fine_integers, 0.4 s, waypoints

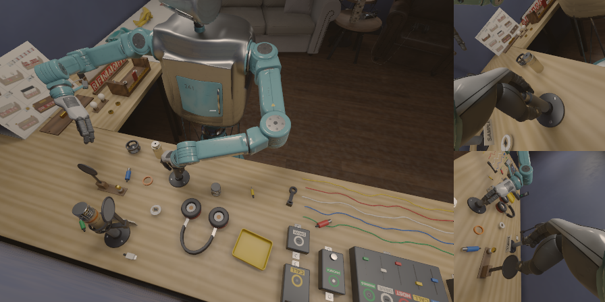R 489 -295 250, 39 3 -92, 43 88 21, 46, tips 15 16 124, 21 77 126, 4 78 126. L 440 -13 80, -1 0 -100, 24 97 0, 33, tips 15 -23 124, 21 -71 125, 4 -70 126. Base. Camera 834 302 823, -58 -15 -80, -26 97 0
48916,-29499,25040,6674,26754,1825,4612,1463,1629,12434,2108,7717,12554,416,7766,12557,44013,-1251,8011,-3849,-31113,4,3287,1515,-2279,12443,2086,-7096,12507,394,-7035,12566,0,0,0

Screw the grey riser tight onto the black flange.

48949,-29476,25023,6700,26717,1853,4627,1474,1599,12437,2105,7733,12556,418,7782,12561,43960,-1227,7988,5999,-30743,59,3293,1522,-2290,12444,2067,-7180,12558,397,-7016,12564,-27,27,0
